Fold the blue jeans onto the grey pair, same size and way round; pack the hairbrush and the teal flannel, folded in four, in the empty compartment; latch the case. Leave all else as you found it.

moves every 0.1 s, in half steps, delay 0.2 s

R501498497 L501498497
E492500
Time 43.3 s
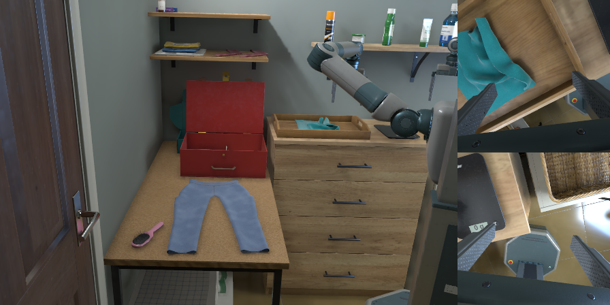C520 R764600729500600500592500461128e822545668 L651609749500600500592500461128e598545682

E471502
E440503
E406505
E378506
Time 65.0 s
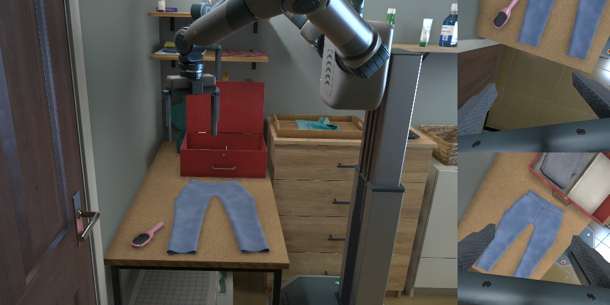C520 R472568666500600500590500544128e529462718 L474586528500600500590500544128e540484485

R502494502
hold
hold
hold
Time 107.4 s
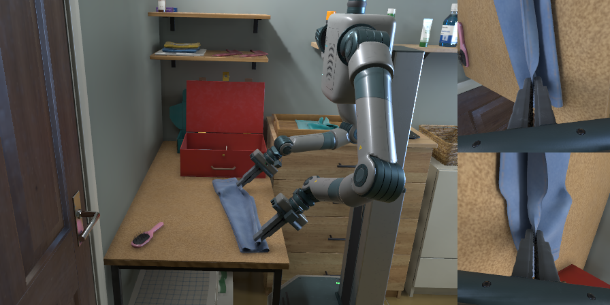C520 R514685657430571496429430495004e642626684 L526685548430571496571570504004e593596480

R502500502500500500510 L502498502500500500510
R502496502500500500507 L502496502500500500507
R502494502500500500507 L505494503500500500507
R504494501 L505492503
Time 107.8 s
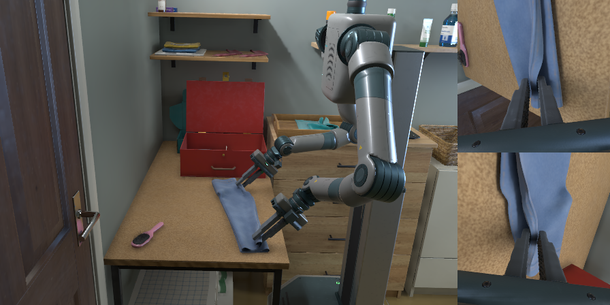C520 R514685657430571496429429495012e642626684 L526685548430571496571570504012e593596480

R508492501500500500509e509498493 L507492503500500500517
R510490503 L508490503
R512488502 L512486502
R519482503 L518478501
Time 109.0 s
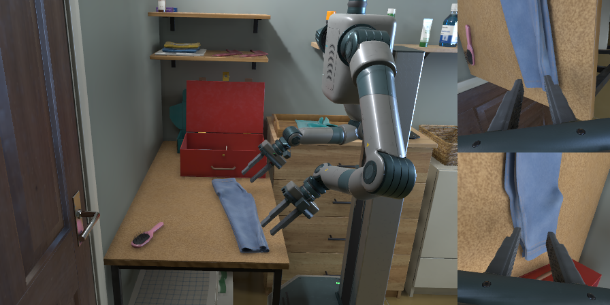C520 R523672658430571496429430495044e651622685 L535673549432573497573568501035e596591475

R493446497500500502511e498502486 L502468524490528475503
R489444496500500502500 L500468530490528473500
R487442494500500502510 L499468535490528473504
R483438492 L498470539492528473500
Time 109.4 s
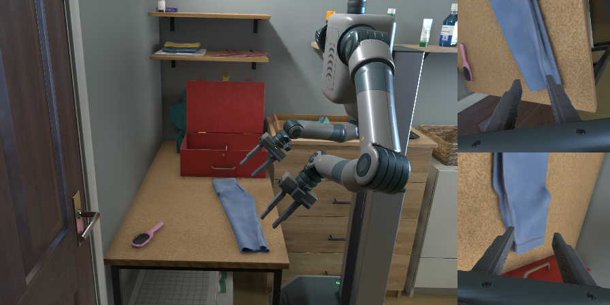C520 R522663657429570496430429495065e651622683 L535668553443582502581556485041e589586472

R478436491498500502510 L496470543492530473503
R474434490 L493470546490530471500
R470432488500500502511 L489468552490528471504
R466430487500500502500 L486470557490528473500
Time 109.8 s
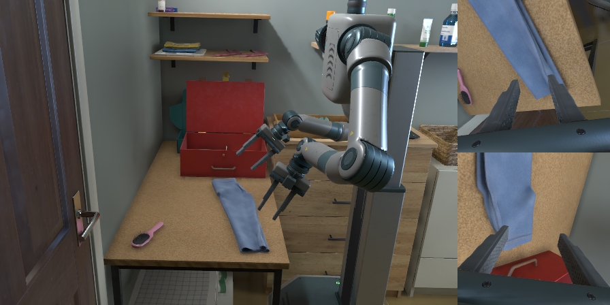C520 R518653655428569495431428495084e646624681 L534663559458590506585542468048e579585474

R461428485501500504510e440522460 L482470557490528473504e401508545
R457426482 L479470562490530473500
R453422481498500502510 L473468565490528473503
R444418480 L467470567490528473500
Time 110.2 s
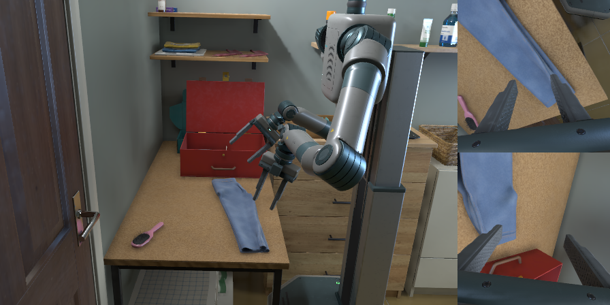C520 R511641653427569496432427495105e636628675 L531658568474596506584526452056e563587482

R441418480498500502510 L464470570490528473503
R434418479 L458470571490528473500
R435420481500500502503e381504445 L458472571492526475500
R445434484e400498452 L464478558493520479500
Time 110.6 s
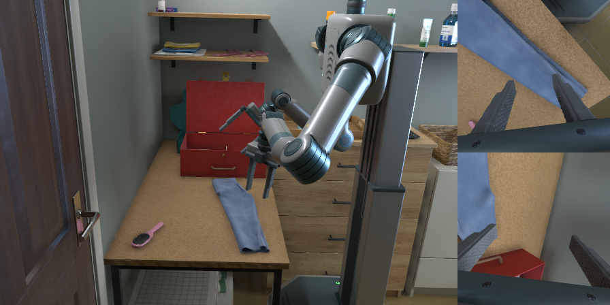C520 R501627649427568495432426495125e617631668 L525653580490599503577510437062e545588495

R462452487e426496464 L476484542496514486500
R481472495 L487490524497508492500
hold
hold
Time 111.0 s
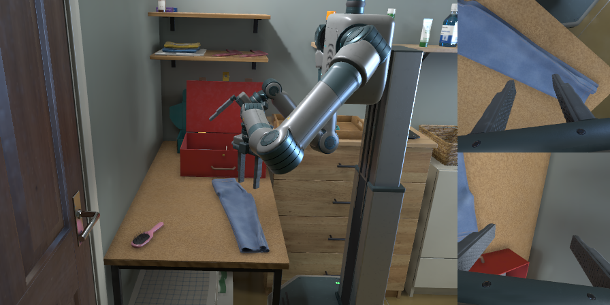C520 R493618646426568495433426495128e603631661 L520651588500600500571500430062e535587505

hold
hold
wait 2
Re496502511
R502498502e488504530
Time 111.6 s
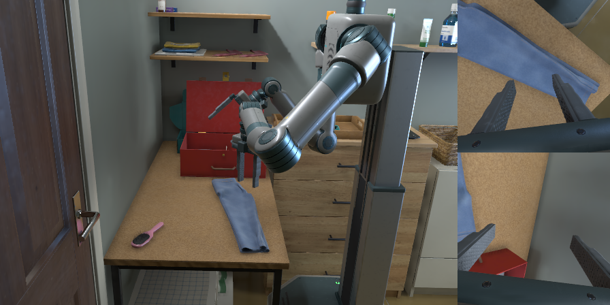C520 R493618646426568495433426495128e602631661 L519650588501600500571500429062e534587505

Re485506535
hold
hold
hold
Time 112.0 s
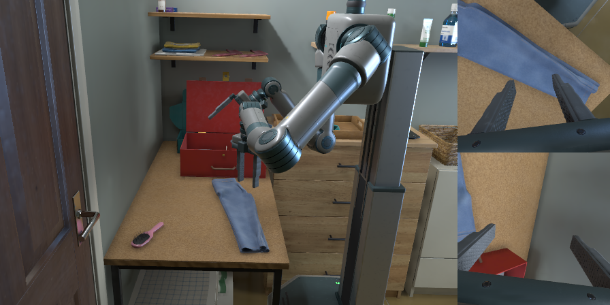C520 R493618646426567496433426495128e601631666 L520650588501600500571500429062e534587505

hold
B501500496
B503499487
B506497473
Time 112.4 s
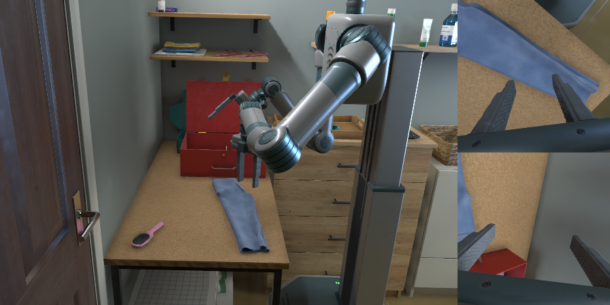C520 R493618646426567495433426495128e601631666 L519650588501600500571500429062e533587506

B509495460
B511494448
B513493438
B515492431
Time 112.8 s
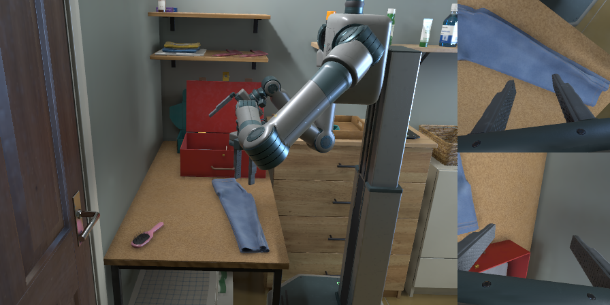C520 R493618659426567502433426501128e603631670 L514650599500600500564500423062e518587518

B516491427
B516491424
B515491424
B515492428
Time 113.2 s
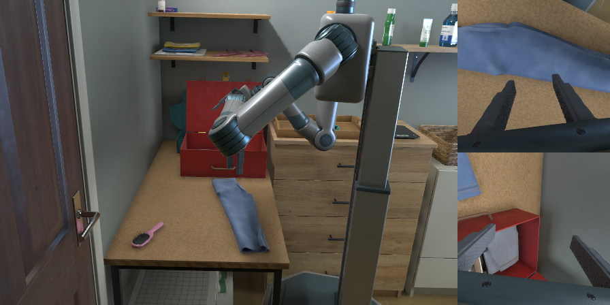C520 R498618689428567518434426515128e608631677 L506650626501600500547500412062e492587547

B514492434
B512493442
B510495453
B507497465
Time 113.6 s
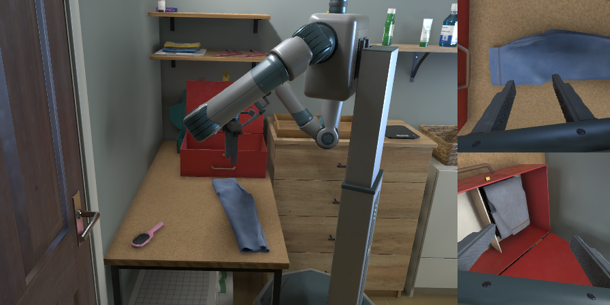C520 R509618717433568532439426529128e614631682 L504650653501600500527499404062e475587577

B505498478
hold
hold
B500500500
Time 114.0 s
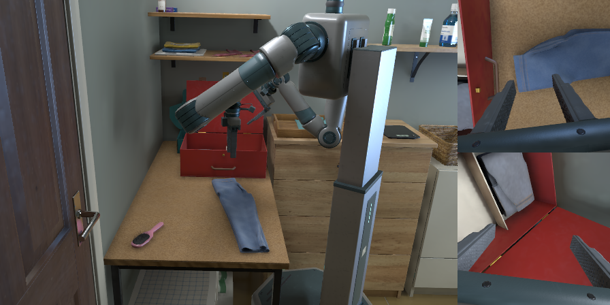C520 R516618729437567538442426534128e616631683 L505650666500600499518499402062e470587589

E509504
E531515
E554527
E564532
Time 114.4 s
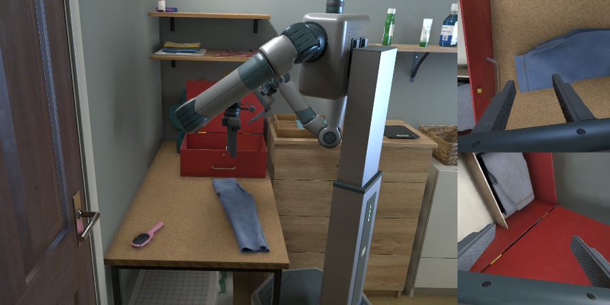C520 R516618728437567538442426534128e616631683 L505650665500600500518500402062e470587589

E551526
hold
hold
hold
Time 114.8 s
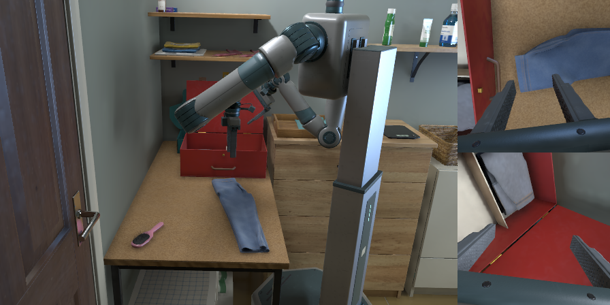C520 R516618729437567538442426534128e616631683 L505650665500600500518500402062e470587589

hold
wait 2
L503506501
L504516503498502501500
L504534507
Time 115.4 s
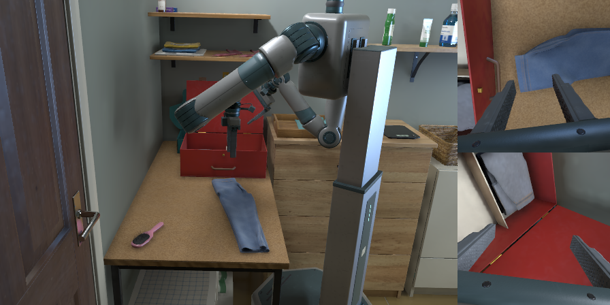C520 R516618729437567538442426534128e616631683 L505650665500600500518500402062e470587589

L503550510497504499497
L503564514497504499497
L501572515496504500500
L503574514496504500500
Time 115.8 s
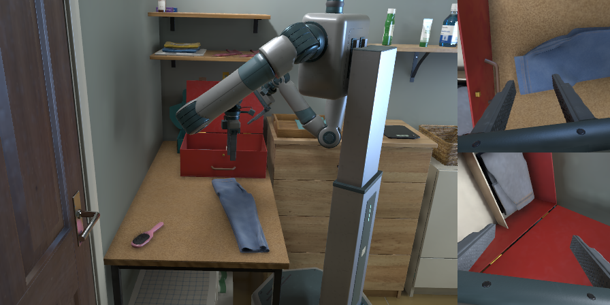C520 R516618729437568538442426534128e616631683 L505657667501600498517498401059e472590591

L502570513496506502500
L502564513498506501500
L501558511496504500500
L501554511
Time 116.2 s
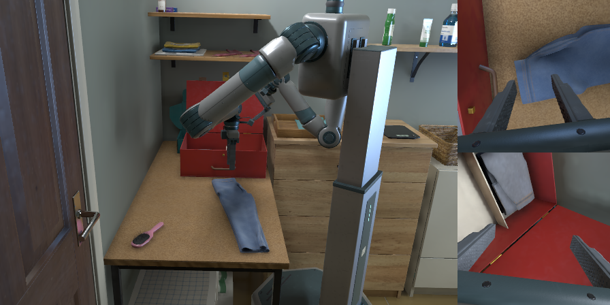C520 R516618729437568538442426534128e616631683 L505669669501600496514495401059e475594594

L502548513496500500500
L500546509
L502540508496500500500
L502536504
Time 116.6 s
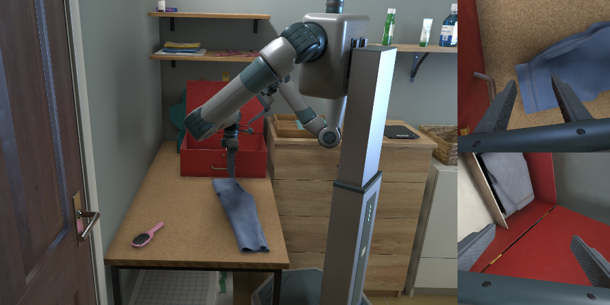C520 R516618729437568538442426534128e616631683 L505679671501600493513493401059e478597598

L502530504
L503528501
L501524502
L502522499
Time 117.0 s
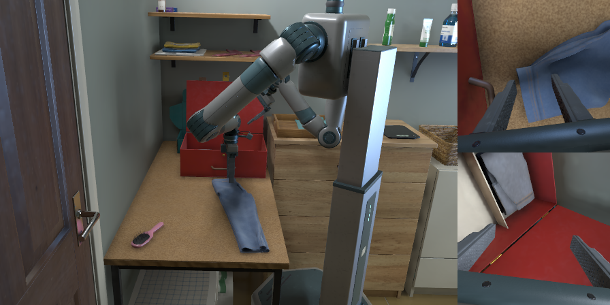C520 R516618729437568538442426534128e616631683 L505685672501600491513491401059e480599599

L500518500
L503514501
L503510501
L502508499
